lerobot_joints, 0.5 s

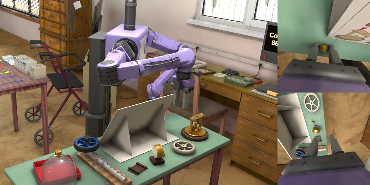R joints 127 94 62 126 51 123 -65, 377 -384 325, 0 0 -100, 82 -57 0, 42. L joints 76 13 48 120 32 72 63, 207 37 15, -1 0 -100, -63 -77 0, 36. Torso joints 833. Base. Camera 408 -1773 884, -15 92 -35, 98 18 6
{"right_j1.pos": 127.4, "right_j2.pos": 94.0, "right_j3.pos": 61.7, "right_j4.pos": 125.8, "right_j5.pos": 51.0, "right_j6.pos": 122.6, "right_j7.pos": -65.2, "right_grip.pos": 44, "left_j1.pos": 76.1, "left_j2.pos": 12.7, "left_j3.pos": 48.1, "left_j4.pos": 120.1, "left_j5.pos": 31.8, "left_j6.pos": 72.4, "left_j7.pos": 63.2, "left_grip.pos": 38, "t1.pos": 832.8, "forward.pos": 0.0, "left.pos": 0.0, "turn_left.pos": 0.0}

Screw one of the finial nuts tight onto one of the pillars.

{"right_j1.pos": 127.4, "right_j2.pos": 94.0, "right_j3.pos": 61.7, "right_j4.pos": 125.8, "right_j5.pos": 51.0, "right_j6.pos": 122.6, "right_j7.pos": -65.2, "right_grip.pos": 44, "left_j1.pos": 75.9, "left_j2.pos": 13.1, "left_j3.pos": 47.9, "left_j4.pos": 120.3, "left_j5.pos": 31.1, "left_j6.pos": 71.9, "left_j7.pos": 63.5, "left_grip.pos": 0, "t1.pos": 832.8, "forward.pos": 0.0, "left.pos": 0.0, "turn_left.pos": 0.0}
